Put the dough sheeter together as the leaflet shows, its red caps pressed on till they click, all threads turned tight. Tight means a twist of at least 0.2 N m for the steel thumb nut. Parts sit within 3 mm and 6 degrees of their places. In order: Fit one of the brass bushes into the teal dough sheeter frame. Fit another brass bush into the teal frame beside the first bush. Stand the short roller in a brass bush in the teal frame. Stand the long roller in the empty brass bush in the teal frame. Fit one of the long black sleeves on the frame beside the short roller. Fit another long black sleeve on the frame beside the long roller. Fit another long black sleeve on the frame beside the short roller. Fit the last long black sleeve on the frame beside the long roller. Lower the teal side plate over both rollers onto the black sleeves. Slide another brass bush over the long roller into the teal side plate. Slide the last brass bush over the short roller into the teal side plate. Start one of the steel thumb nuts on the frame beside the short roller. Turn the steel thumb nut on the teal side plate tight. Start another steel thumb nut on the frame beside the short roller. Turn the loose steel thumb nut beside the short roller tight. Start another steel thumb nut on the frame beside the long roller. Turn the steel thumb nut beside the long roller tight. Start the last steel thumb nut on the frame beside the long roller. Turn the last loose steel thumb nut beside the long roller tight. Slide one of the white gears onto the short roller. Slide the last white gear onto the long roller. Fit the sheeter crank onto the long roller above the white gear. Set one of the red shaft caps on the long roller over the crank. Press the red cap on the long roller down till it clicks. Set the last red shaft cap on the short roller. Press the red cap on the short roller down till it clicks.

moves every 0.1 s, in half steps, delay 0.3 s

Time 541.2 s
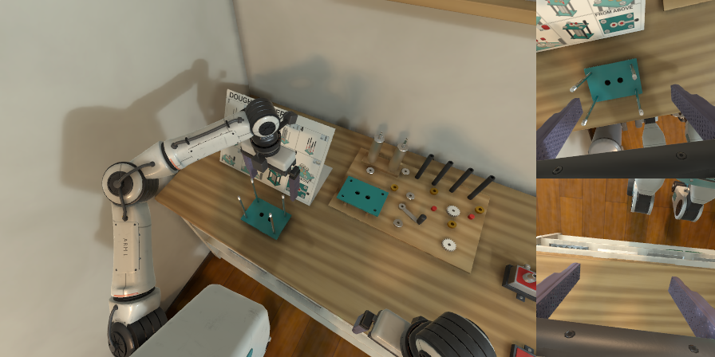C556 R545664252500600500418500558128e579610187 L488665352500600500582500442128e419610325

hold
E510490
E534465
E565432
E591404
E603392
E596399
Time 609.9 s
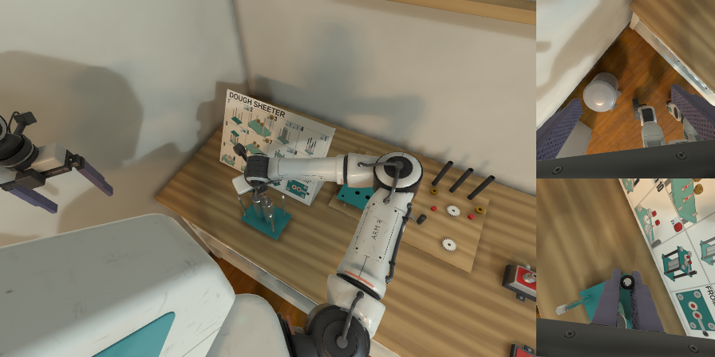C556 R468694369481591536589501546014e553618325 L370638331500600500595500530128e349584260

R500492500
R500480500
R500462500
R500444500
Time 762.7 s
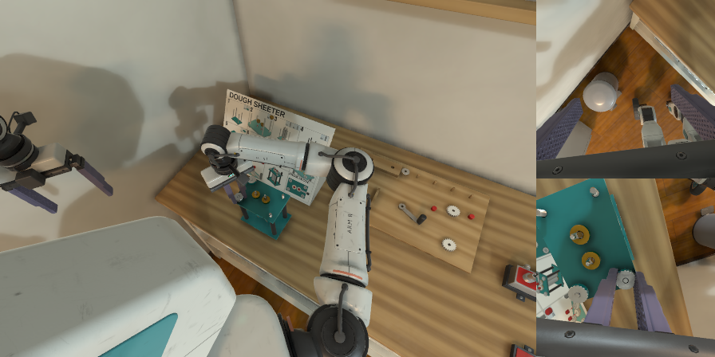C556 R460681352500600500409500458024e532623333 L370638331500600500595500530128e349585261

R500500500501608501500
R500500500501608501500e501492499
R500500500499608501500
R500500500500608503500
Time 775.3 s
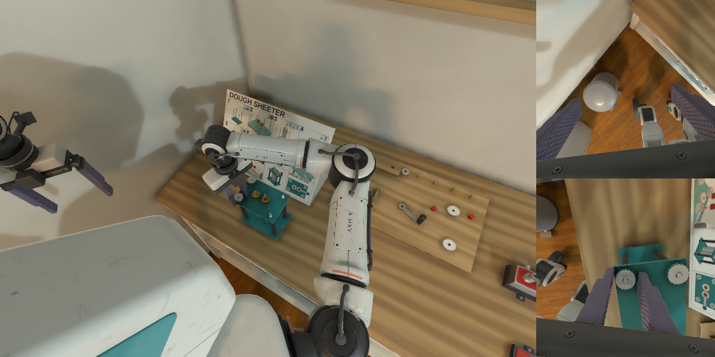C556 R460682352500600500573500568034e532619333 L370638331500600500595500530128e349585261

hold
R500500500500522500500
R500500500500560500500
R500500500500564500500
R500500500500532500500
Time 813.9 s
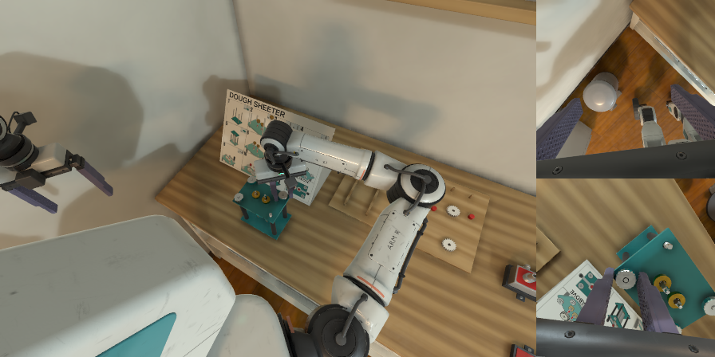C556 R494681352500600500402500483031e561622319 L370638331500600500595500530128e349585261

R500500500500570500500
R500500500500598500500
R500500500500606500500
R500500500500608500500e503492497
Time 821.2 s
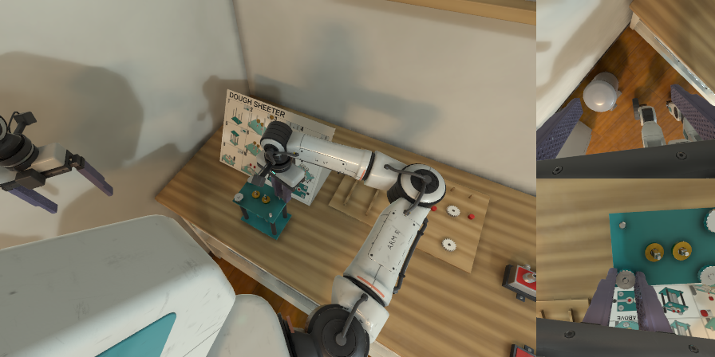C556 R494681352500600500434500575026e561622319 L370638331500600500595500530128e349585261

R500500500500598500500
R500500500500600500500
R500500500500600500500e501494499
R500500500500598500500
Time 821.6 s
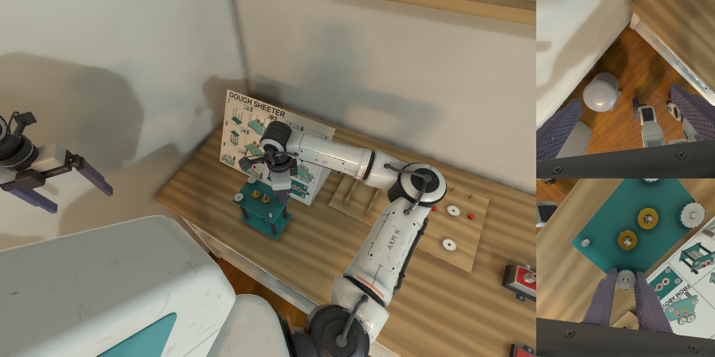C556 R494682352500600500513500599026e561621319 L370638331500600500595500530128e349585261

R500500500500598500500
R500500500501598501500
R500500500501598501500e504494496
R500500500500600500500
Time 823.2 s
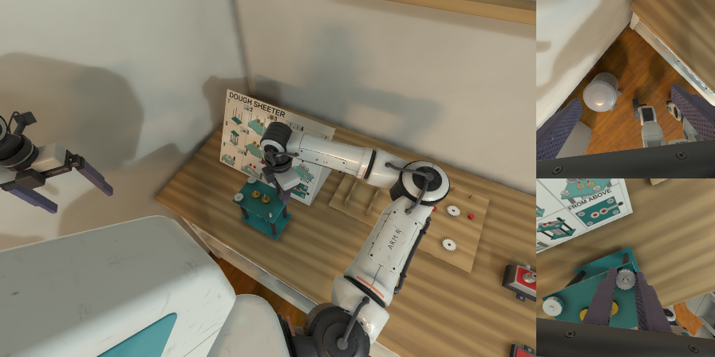C556 R494682352500600501546500411026e561618319 L370638331500600500595500530128e349585261

R500500500500556500500
R500500500500520500500
hold
hold
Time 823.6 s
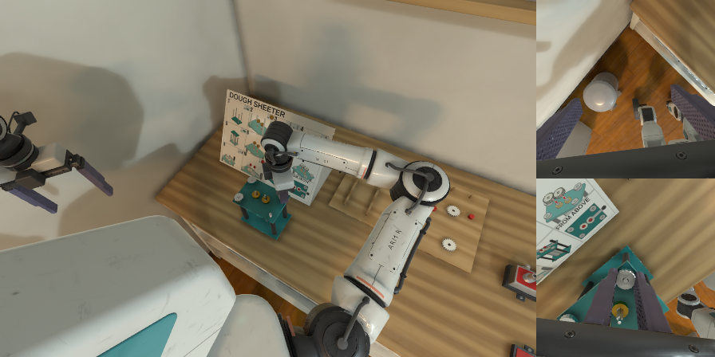C556 R494682352500600500510500401024e561618319 L370638331500600500595500530128e349585261

R500500500500520500500e497490500
R500500500500536500500
R500500500500526500500
hold
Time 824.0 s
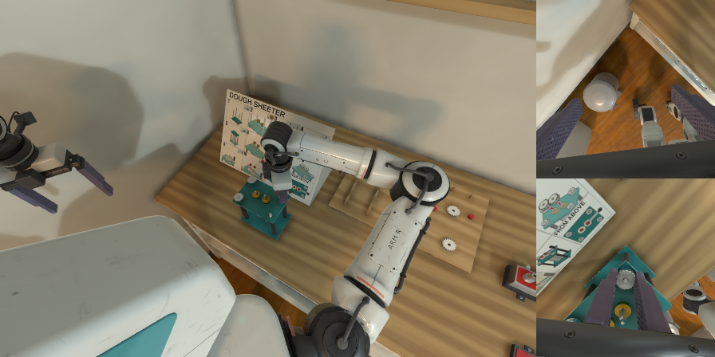C556 R494682352500600500507500400024e561618319 L370638331500600500595500530128e349585261

hold
R500500500500504500519
hold
hold
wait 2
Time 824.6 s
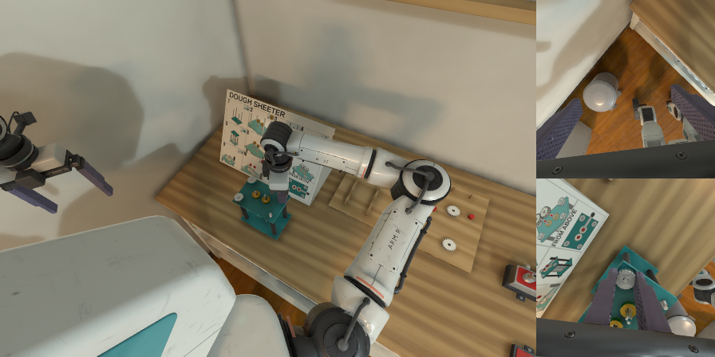C556 R494682352500600500492500400024e561617319 L370638331500600500595500530128e349585261

hold
R500498500
R500486500
R504474502
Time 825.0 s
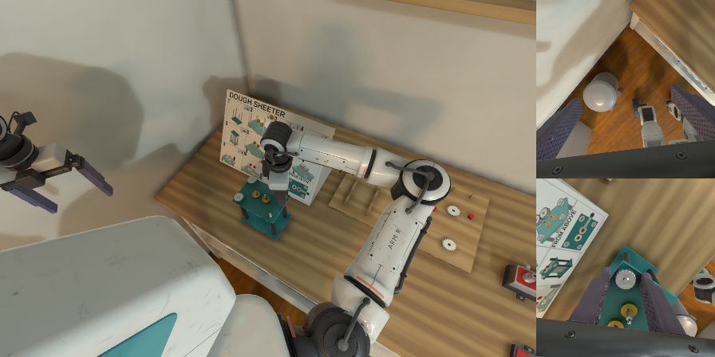C556 R494682352500600500491500400043e561617319 L370638331500600500595500530128e349585261

R525472509499498499500
R550478519500494497500
R575486528500484494500
R594494536500476489500
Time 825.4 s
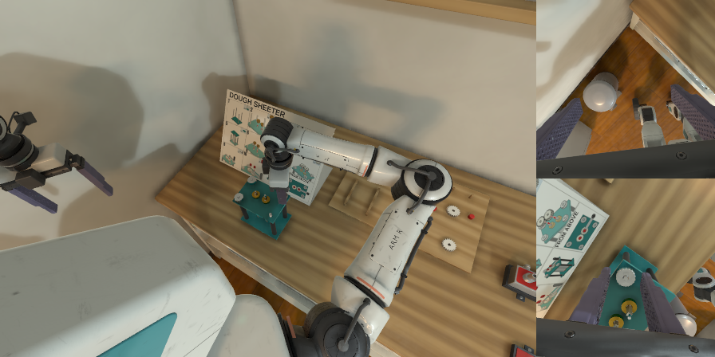C556 R496677353500600500492500400043e562616318 L370638331500600500595500530128e349585261

R599502539502474487500
R600506540502472487500
R602508539502470487500
R601512538503470486500e522504477
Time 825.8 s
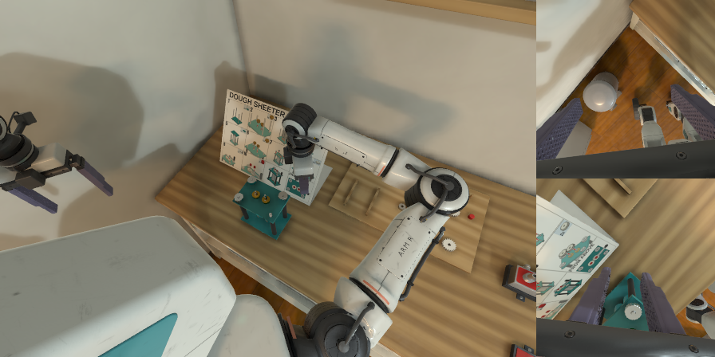C556 R512675359505600501505500400043e567617314 L370638331500600500595500530128e349585261

R599514539503470486500
R598512540505470487500
R598516540505472487500
R598518540505472487500
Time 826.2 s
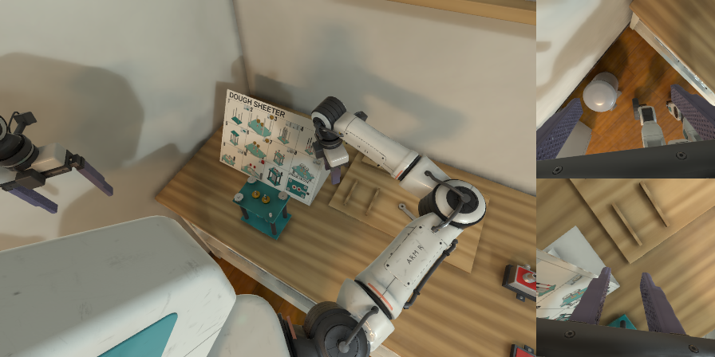C556 R538678369515599505530500405043e574620307 L370638331500600500595500530128e349585261

R596520542508470488500
R596520542509470489500
R596522542509470489500
R593526542509470489500
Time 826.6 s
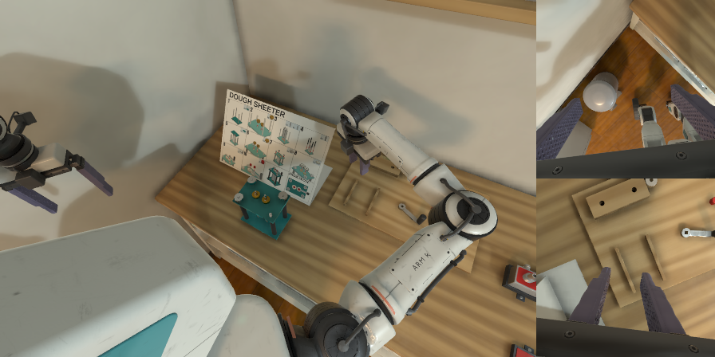C556 R560682378522597512551500414043e578623302 L370638331500600500595500530128e349585261

R590528541509470489500
R592530540510470490500
R590534541512470492500
R588540541512470492500
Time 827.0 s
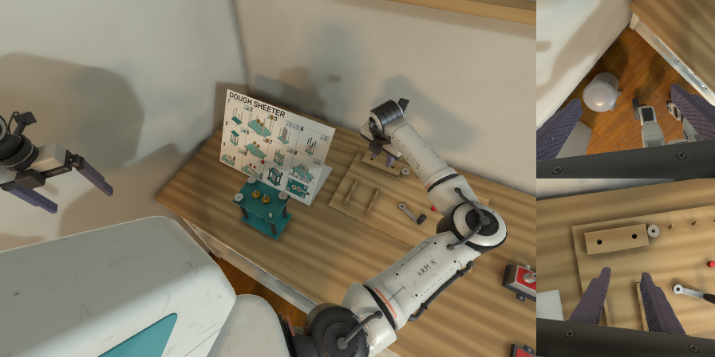C556 R578687386525594522567500425043e580625299 L370638331500600500595500530128e349585261

R581548540510470493500e498506504
R572554537510474493500e494506511
R554554529509482495500e492510515
R536552518506488497500e489512518
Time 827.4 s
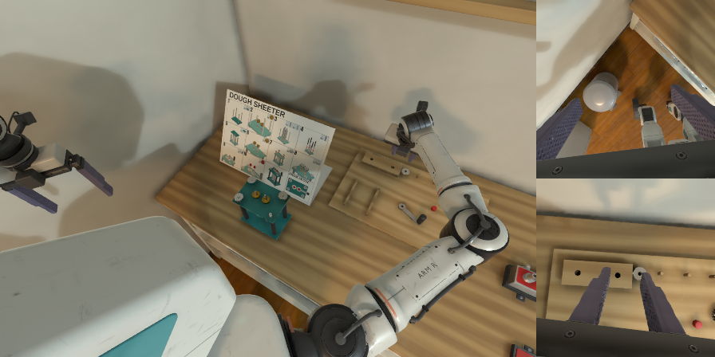C556 R599695395524591534582500443043e582627297 L370638331500600500595500530128e349585261

R515542510
R504528504
R499514501
hold
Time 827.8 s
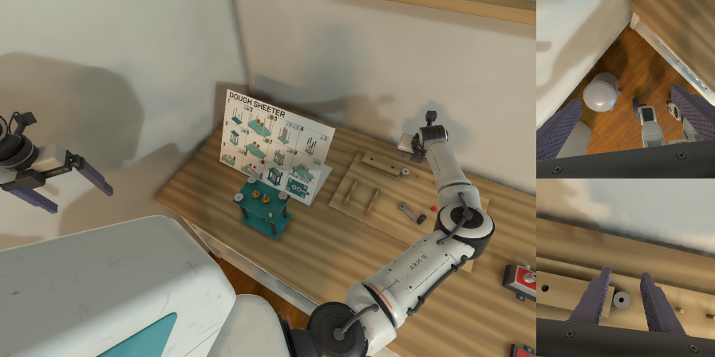C556 R610707400522589541589500454043e580629300 L370638331500600500595500530128e349585261

R500502500
hold
R500500500500500500460
R500500500500500500460
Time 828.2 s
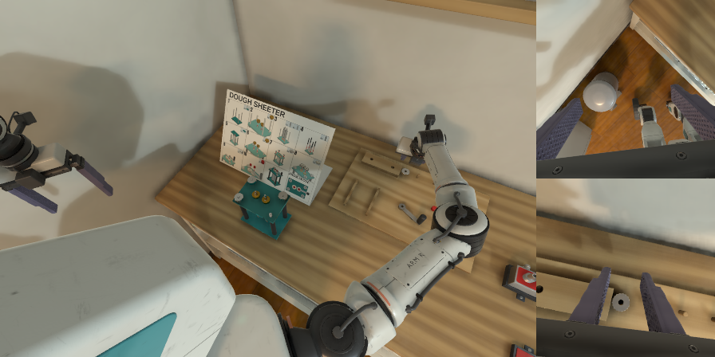C556 R610710400522588541589500454043e579630301 L370638331500600500595500530128e349585261

R500500500500500500460
hold
hold
R500500500500500500473
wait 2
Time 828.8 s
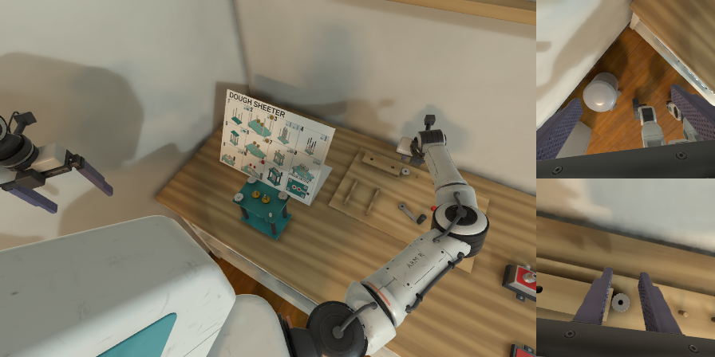C556 R610710400522588541589500454016e579630301 L370638331500600500595500530128e349585261

R500502500
R499512499
R500524497
R501530499
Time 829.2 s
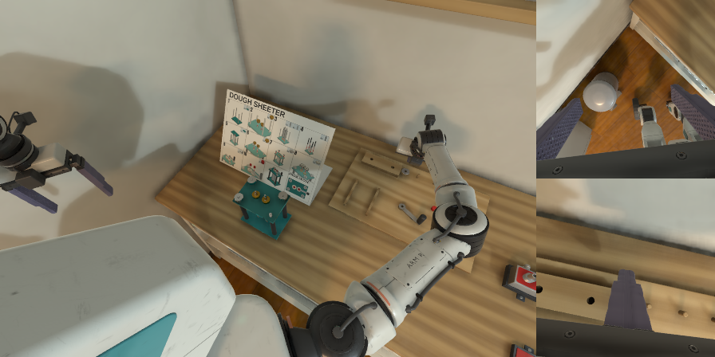C556 R610710400522588541589500454000e579630301 L370638331500600500595500530128e349585261

R500530500
R497522500
R497514494
R496506490
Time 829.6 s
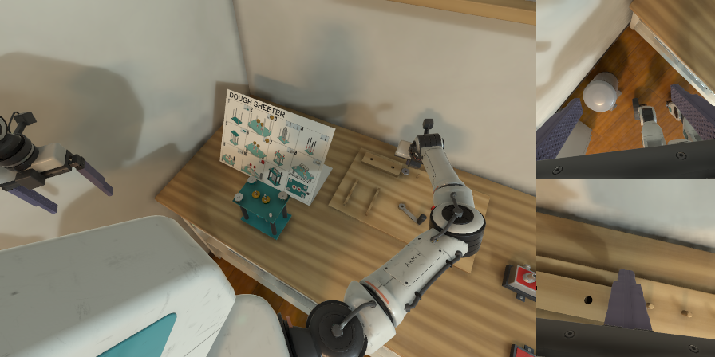C556 R610715400522588541589500453000e578632303 L370638331500600500595500530128e349585261

R492502486
R488500481499500501500
R488502476496500504500
R485502473491500505500
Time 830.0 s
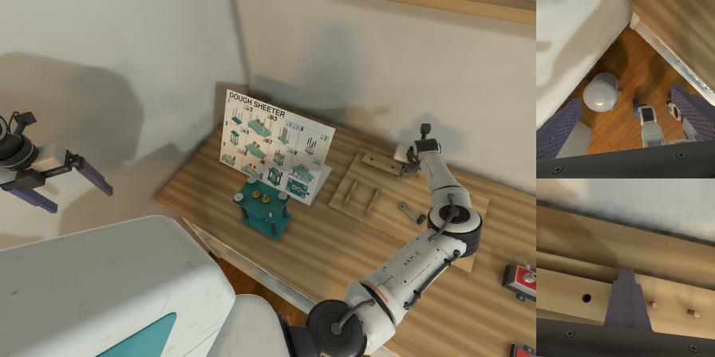C556 R610718399522588541589500453000e578632302 L370638331500600500595500530128e349585261

R484502471488500505500
R484502468487500507500
R484502468486500508500
R483502467486500508500
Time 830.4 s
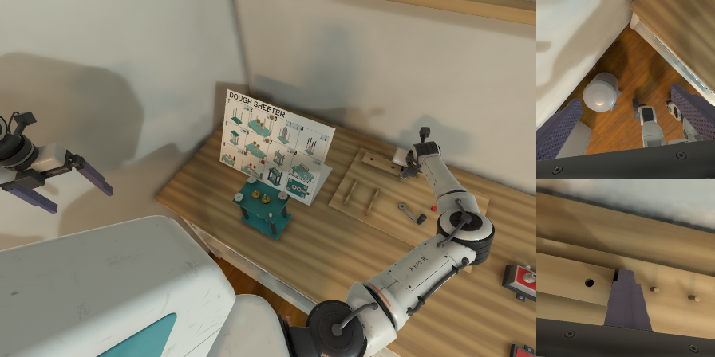C556 R607718394520590539588500453000e581631298 L370638331500600500595500530128e349585261

R481502468486500508500
R483502470487500507500
R485502473488500505500
R488500476490500507500
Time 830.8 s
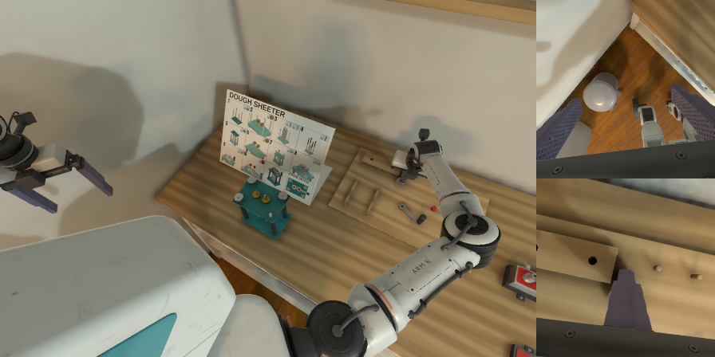C556 R603718387515594529588500453000e582631296 L370638331500600500595500530128e349585261

R491498481491500505500
R496492490
R500484500
R501488504
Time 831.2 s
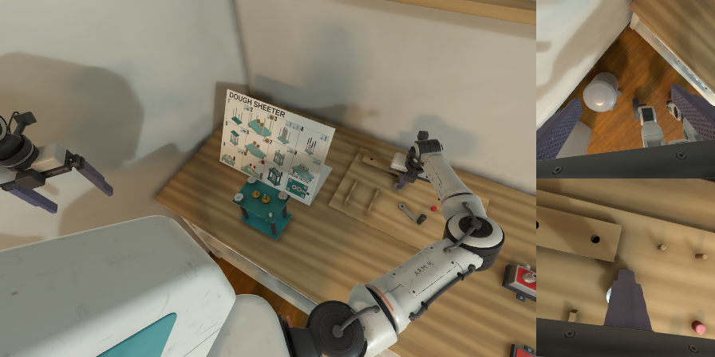C556 R600718380511597521589500454000e583630295 L370638331500600500595500530128e349585261

R501496501
R500500500
hold
R500500500500498500540
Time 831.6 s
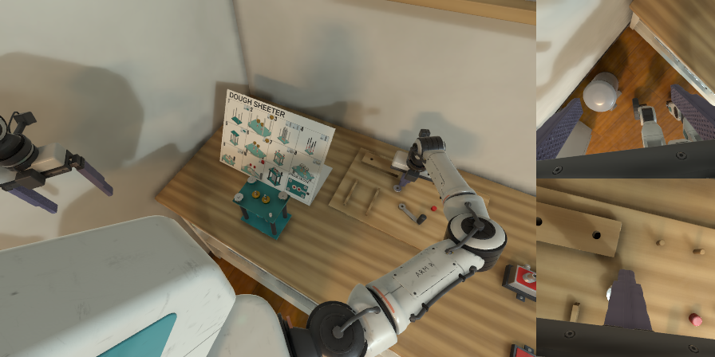C556 R599716380510598519588500453000e583630295 L370638331500600500595500530128e349585261

R499496499499496501540
R497492497496492501540
R494490497494486503540
R493490496491482503500
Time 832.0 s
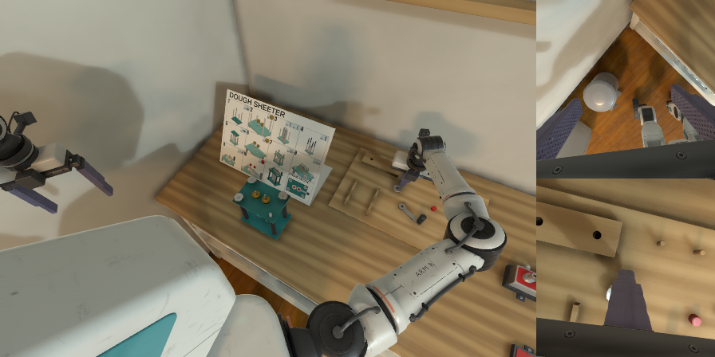C556 R599716380509598519589500454000e583630295 L370638331500600500595500530128e349585261

R490488493490476504500
R489486491487472504500
R489486488484470504500
R486488488484470504500
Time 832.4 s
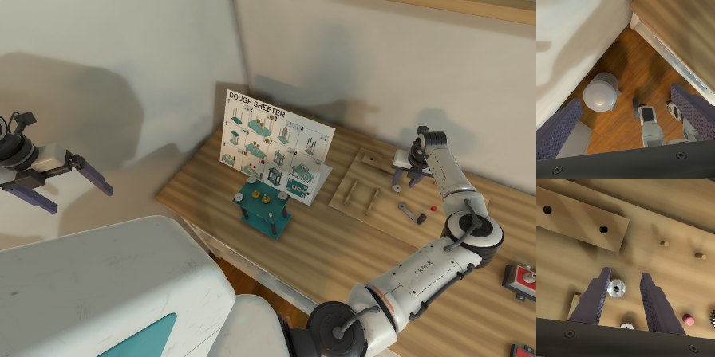C556 R598714378505599514594500465043e582630296 L370638331500600500595500530128e349585261

R486492488489474502500
R490498490490480501500
R495506494494488500500
R497512497497494500500
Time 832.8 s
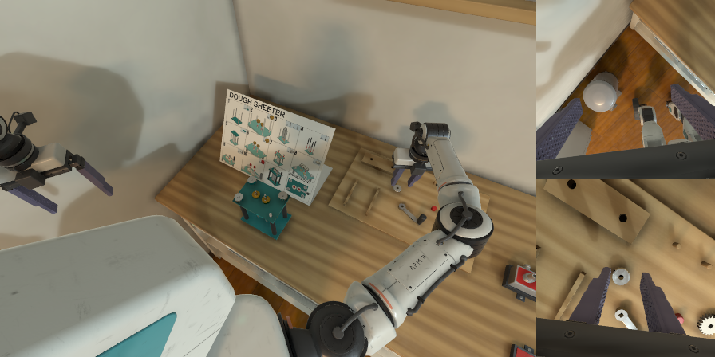C556 R595711376500600504599500487043e579629301 L370638331500600500595500530128e349585261

R499510499
hold
hold
hold
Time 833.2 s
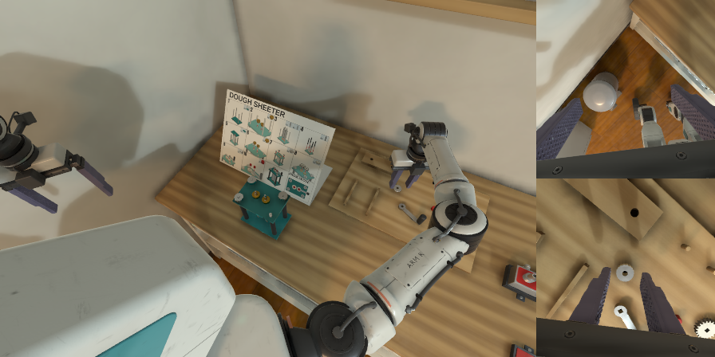C556 R594712375500600500600500496043e578630303 L370638331500600500595500530128e349585261

R500512500
R499524499
R499526499
R500522500
R500516500
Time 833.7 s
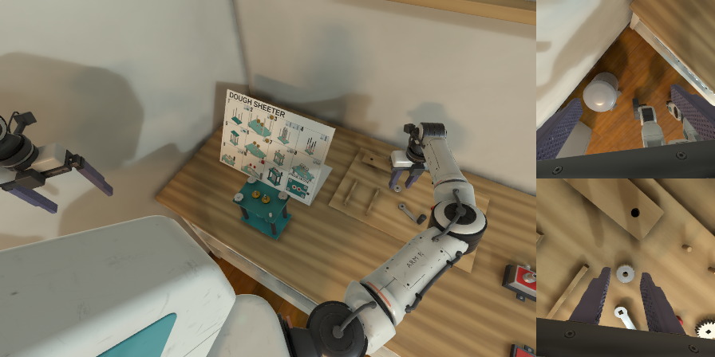C556 R594713375500600500600500496043e578630303 L370638331500600500595500530128e349585261

R500510500
hold
hold
R500500500
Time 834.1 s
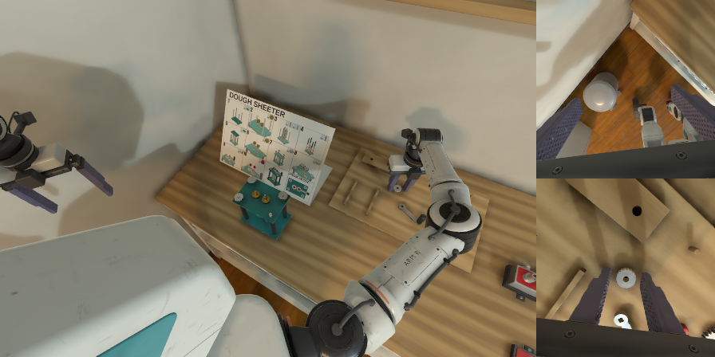C556 R594719375500600500600500496043e577632304 L370638331500600500595500530128e349585261

hold
R500500500500500500460
R500500500500500500460
R500500500500500500460
hold
R500500500500500500474
hold
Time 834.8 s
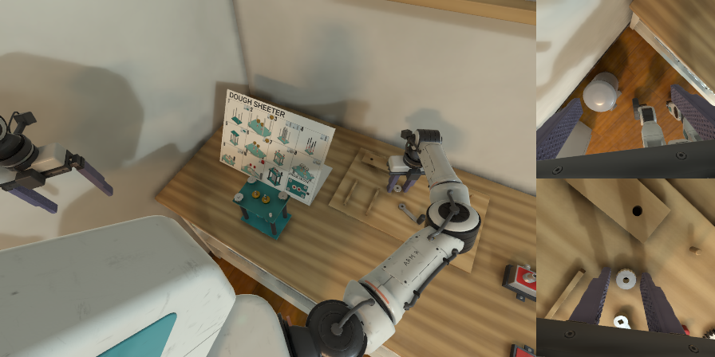C556 R594719375500600500600500496026e577632304 L370638331500600500595500530128e349585261

R500498500
R500486500
R499472499
R492456497500496500500
R480442494500490500500
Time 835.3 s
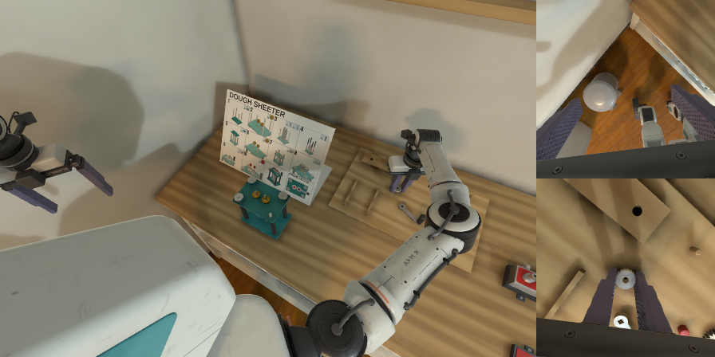C556 R594719375500600500600500496025e577632304 L370638331500600500595500530128e349585261

R464434487500480500500
R447432481499472501500
R437438477497466500500
R430448475497464500500
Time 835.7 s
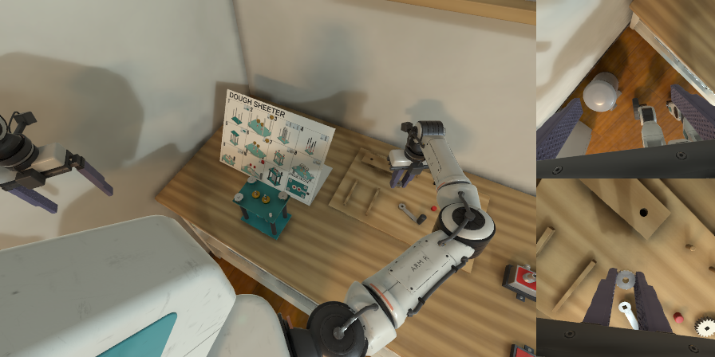C556 R591708374500600501600500502025e580629300 L370638331500600500595500530128e349585261

R426454473499466501500
R423458473499466501500
R422462472499466501500
R422464472499466501500
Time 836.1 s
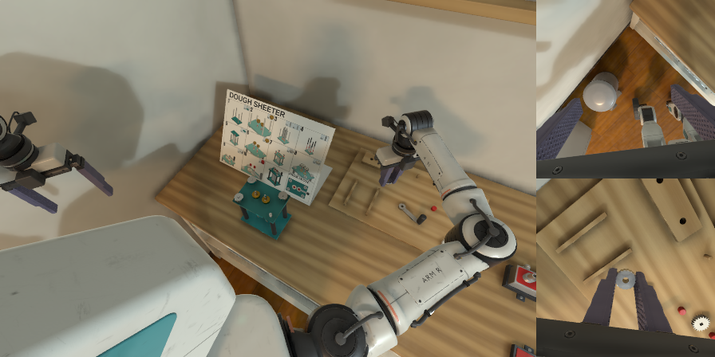C556 R576695368501600500596499527025e584627294 L370638331500600500595500530128e349585261

R422466472499464501500
R419470472499464501500
R417472473499466501500e492486512 Le500500500
R419474472499466501500
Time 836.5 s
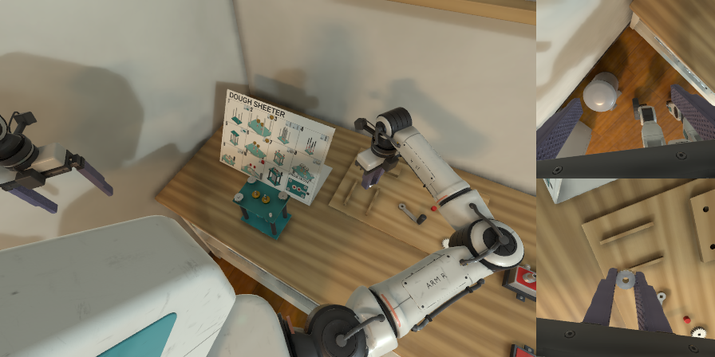C556 R557685361501600501583499555025e585626292 L370638331500600500595500530128e349585261

R418474470499466501500
R418478470499466501500
R416478472499464501500
R416480472499464501500
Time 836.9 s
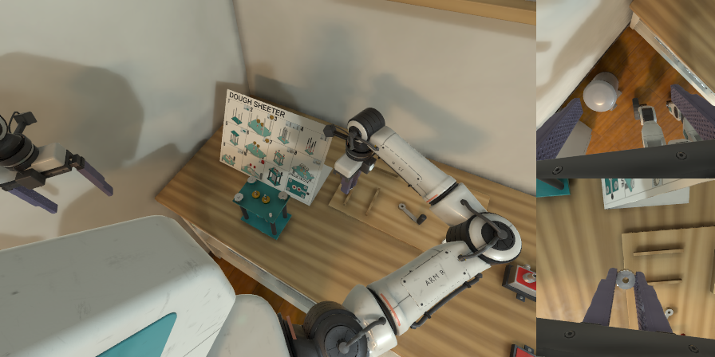C556 R541680356501600501568499573025e583624294 L370638331500600500595500530128e349585261

R418480470499466501500
R416482469499466501500
R415486470499466501500e467476538
R416488472500466500500e459470541
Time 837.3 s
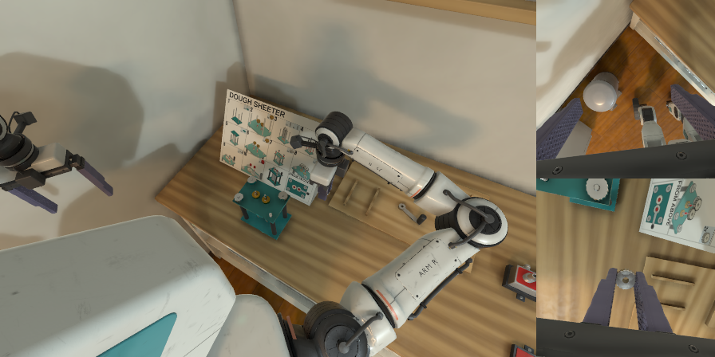C556 R522675349501600500546499589025e579621300 L370638331500600500595500530128e349585261

R413490471500466500500
R413494469499468501500
R425500472500476503500
R441508478500486503500
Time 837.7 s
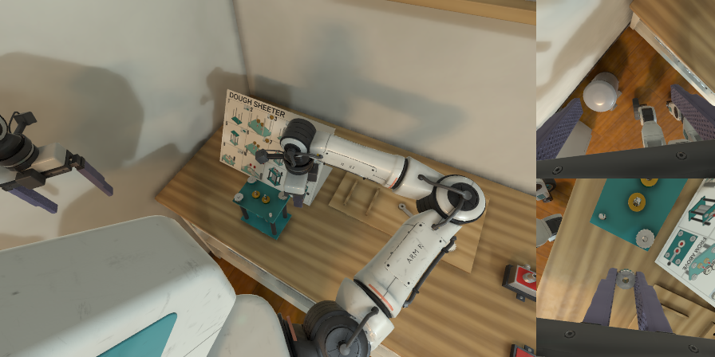C556 R501671342501600500517500599025e569615312 L370638331500600500595500530128e349585261

R464516487
R485520495500498500500
R497512500
R500504500
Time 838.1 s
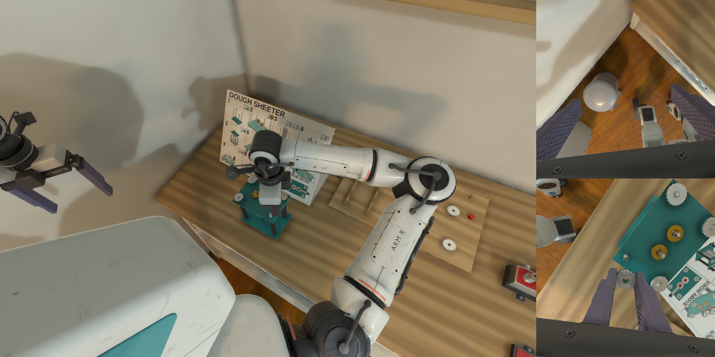C556 R488672337500600500505500600025e561613318 L370638331500600500595500530128e349585261

hold
hold
R493502501
R486508502
R486512502
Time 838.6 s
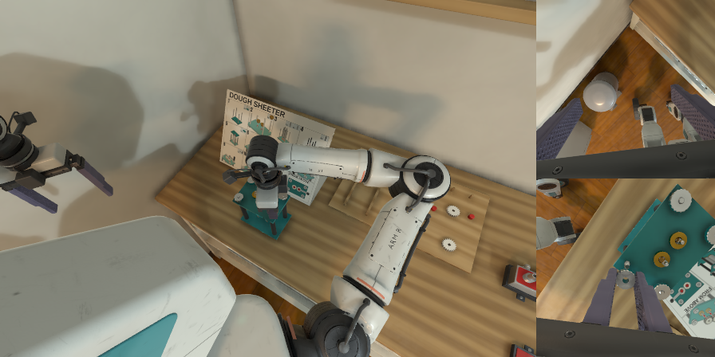C556 R487675336500600500504500600025e560614319 L370638331500600500595500530128e349585261

R490512501
R497510500
R500510500
R500512500
